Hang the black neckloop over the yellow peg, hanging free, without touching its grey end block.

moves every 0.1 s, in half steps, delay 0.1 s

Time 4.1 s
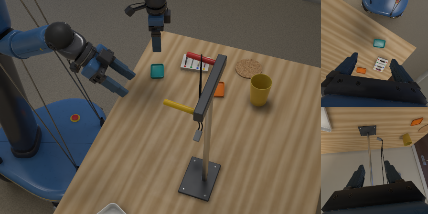C550 R467759484578558477525506597052e363762536 L483797567500600500504500600094e417749611

R536444514491506463494
R534446516494506465500
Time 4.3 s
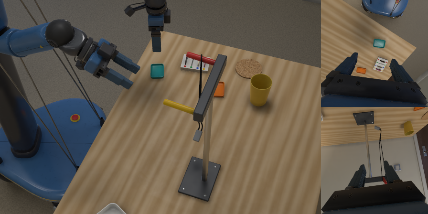C550 R471753485584546473528505596046e360762537 L483797567500600500504500600094e417749611

R534446514494506465495
R534446512492506465500
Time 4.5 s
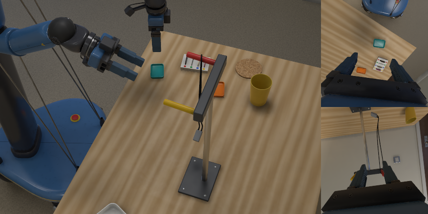C550 R474747487589534470531503595041e358762537 L483797567500600500504500600094e417749611

R532450512492506467497
R524462511495504474500
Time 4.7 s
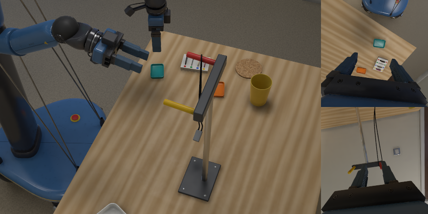C550 R478741488592521467534502594038e357762536 L483797567500600500504500600094e417749611

R515472508496502482500
R507486505
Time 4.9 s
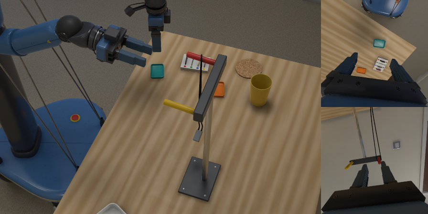C550 R481737489593513465535501594038e357762535 L483797567500600500504500600094e417749611

R502496502500500496500
hold
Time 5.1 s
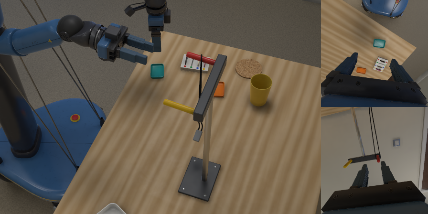C550 R481736490593510465535500594038e357762535 L483797567500600500504500600094e417749611

hold
hold
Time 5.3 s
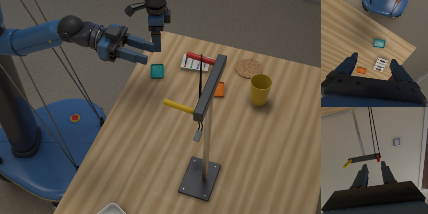C550 R481736489593509465535500594038e357762535 L483797567500600500504500600094e417749611

hold
R513500494500500502482
R533502488
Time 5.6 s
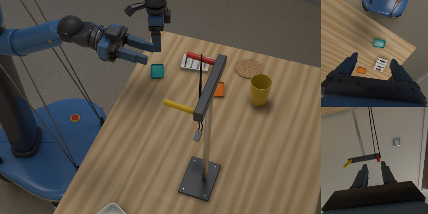C550 R481736489593510465535500594038e357762535 L483797567500600500504500600094e417749611

R556506477
R575510471
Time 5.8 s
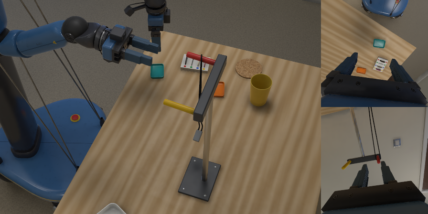C550 R486736488593510465535500594038e361762533 L483797567500600500504500600094e417749611

R583508468
R581508468
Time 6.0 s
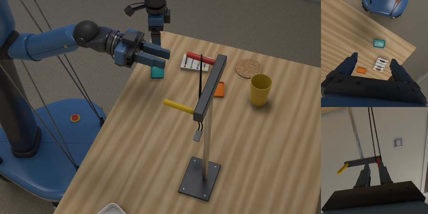C550 R495737484593510465535500594021e369763530 L483797567500600500504500600094e417749611

R575508471
R567506474
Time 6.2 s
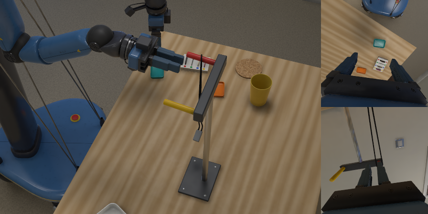C550 R504738481593510465535500594020e378763527 L483797567500600500504500600094e417749611

R554504479
R540504485
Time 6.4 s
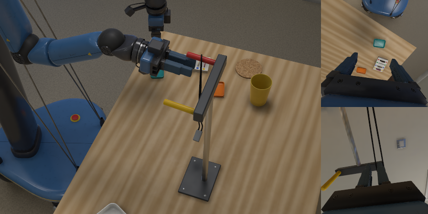C550 R511739478593510465535500594020e385762525 L483797567500600500504500600094e417749611

R527504489
R515502494
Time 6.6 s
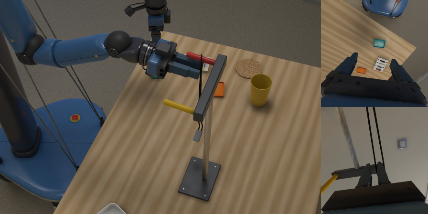C550 R515740476593510465535500594020e389761523 L483797567500600500504500600094e417749611

R506500497
hold
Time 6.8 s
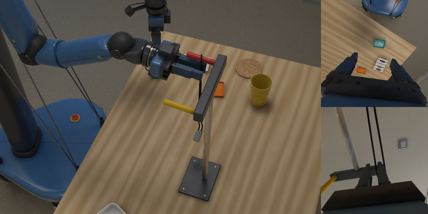C550 R517740476593510465535500594020e391761522 L483797567500600500504500600094e417749611

hold
R500500500500500502480
R500500500
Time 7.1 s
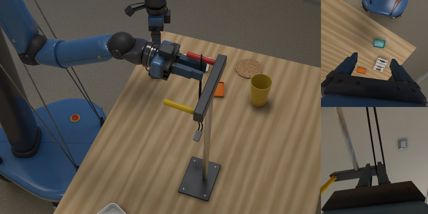C550 R517740476593510465535500594020e391761522 L483797567500600500504500600094e417749611

hold
hold
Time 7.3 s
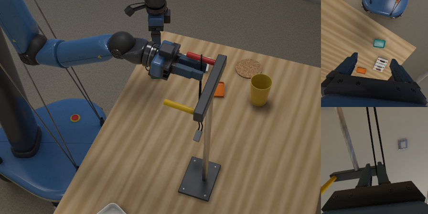C550 R517740476593511465535500594020e392761522 L483797567500600500504500600094e417749611

hold
hold
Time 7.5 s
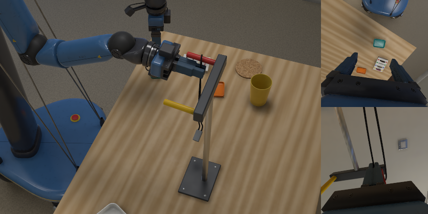C550 R517740476593511465535500594003e391761522 L483797567500600500504500600094e417749611

hold
hold
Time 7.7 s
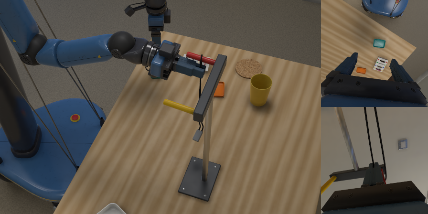C550 R517740476593511465535500594003e391761522 L483797567500600500504500600094e417749611

hold
R497496494494500501500
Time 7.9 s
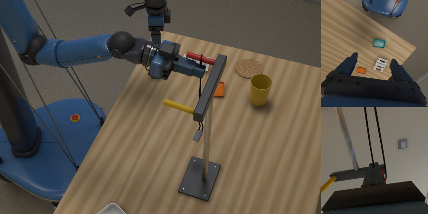C550 R517740476593511465535500594003e391761522 L483797567500600500504500600094e417749611

R495492489485498506500
R492484483475498509500
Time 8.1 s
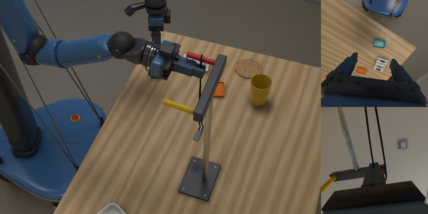C550 R517740475593511465535502594003e391761522 L483797567500600500504500600094e417749611

R492476481467496512500
R494468485466496514500
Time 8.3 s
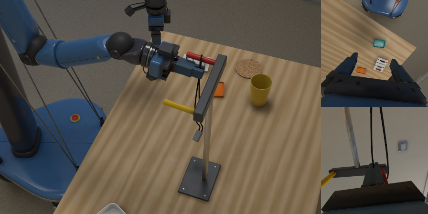C550 R516738473593511465533516593003e392760521 L483797567500600500504500600094e417749611

R497464490465496512500
R500464500465496512500
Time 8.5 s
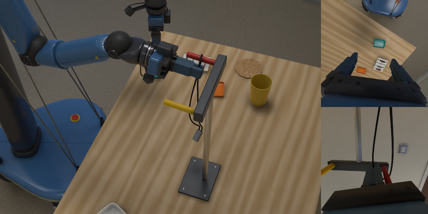C550 R515735472593511465531526591003e393760521 L483797567500600500504500600094e417749611

R499466508464496515500
R493466521464496515500
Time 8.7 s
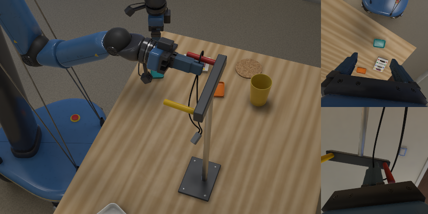C550 R515731471593511465528540587003e394760520 L483797567500600500504500600094e417749611

R482468532465496512500
R471474540469498510500
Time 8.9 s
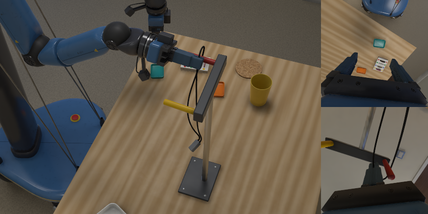C550 R515728473593511465524553581003e395760520 L483797567500600500504500600094e417749610

R461480541473498509500
R456488534483498506500
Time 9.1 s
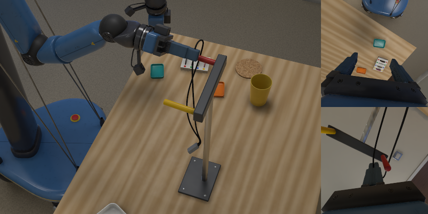C550 R512725478593511465521564574003e393760522 L483797567500600500504500600094e417749611

R452494522492498503500
R453498510
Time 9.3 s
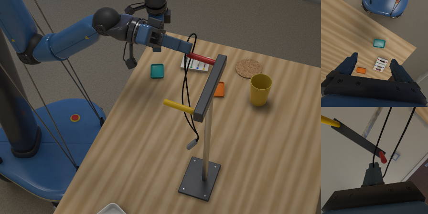C550 R507723482593511464519570569003e389761524 L483797567500600500504500600094e417749610

R455498494
R460500469
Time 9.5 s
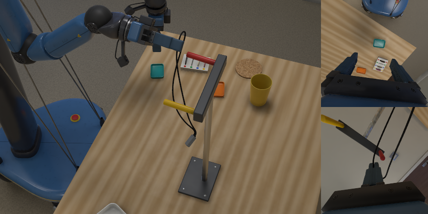C550 R501723483593511465518570569003e384762525 L483797567500600500504500600094e417749611

R467500444
R469500425
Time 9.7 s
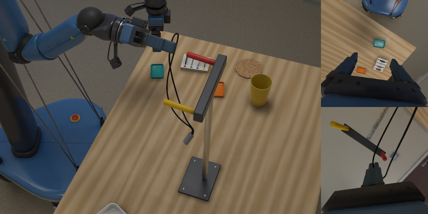C550 R497723480593511465518570569003e381762525 L483797567500600500504500600094e417749611

R467500413
R467500411500502500500
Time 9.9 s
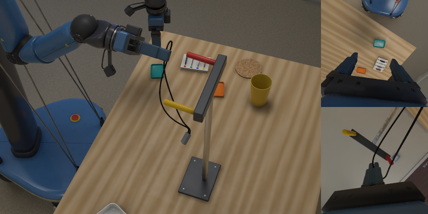C550 R493723472593511465518570569003e381762524 L483797567500600500504500600094e417749611

R467498413
R468500421
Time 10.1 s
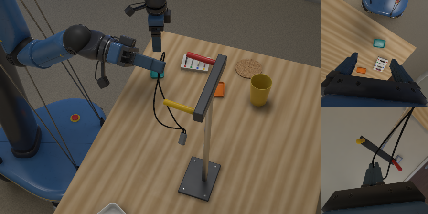C550 R490723462593511465518570569003e382762522 L483797567500600500504500600094e417749611

R472498433
R480500452
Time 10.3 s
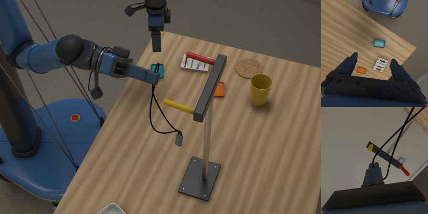C550 R486723453593511465518570569003e383762519 L483797567500600500504500600094e417749611

R488498471
R495500489
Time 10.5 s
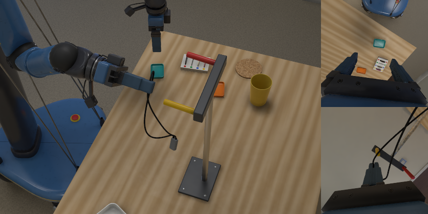C550 R484723447593511465518570569003e384761517 L483797567500600500504500600094e417749611

R500500498
hold
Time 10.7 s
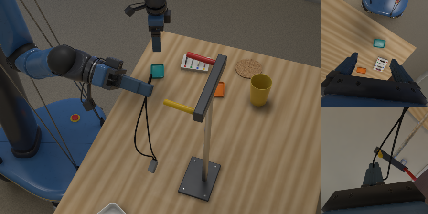C550 R483723446593511465518570569003e384761516 L483797567500600500504500600094e417749611

hold
hold
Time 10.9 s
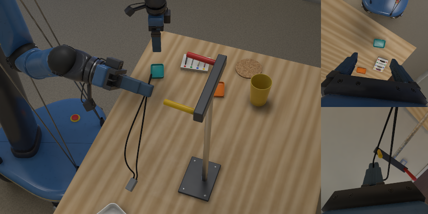C550 R484723446593511464518570569003e384761516 L483797567500600500504500600094e417749611

R498498500
hold
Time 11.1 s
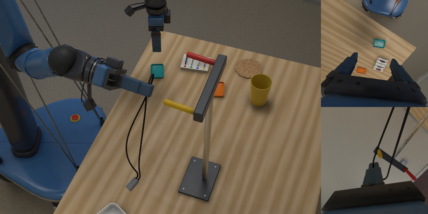C550 R484723446593511464518570569003e384761516 L483797567500600500504500600094e417749611

R502500500
R510500497
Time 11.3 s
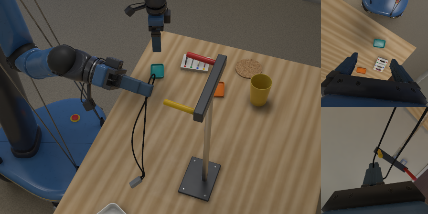C550 R483723446593511464518570569003e384761516 L483797567500600500504500600094e417749611

R521498493
R535498488
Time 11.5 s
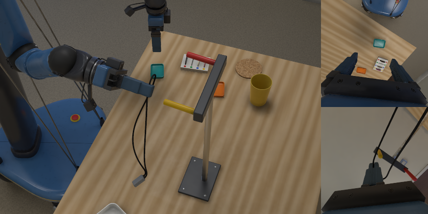C550 R484723445593511464518570569003e385761515 L483797567500600500504500600094e417749611

R542502483
R544502482
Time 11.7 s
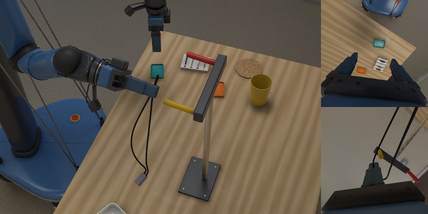C550 R488723444593511465518570569003e387760513 L483797567500600500504500600094e417749611

R546502482
R544504478504500500500
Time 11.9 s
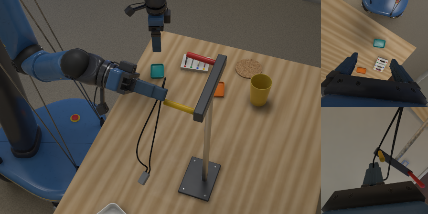C550 R493723442593511465518570569003e390759511 L483797567500600500504500600094e417749611

R537508475510500497500
R523512471521502491500
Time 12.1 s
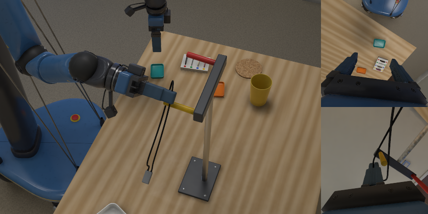C550 R498724440593511465518569570003e394758508 L483797567500600500504500600094e417749611

R508516471529504488500
R499520474533504488500
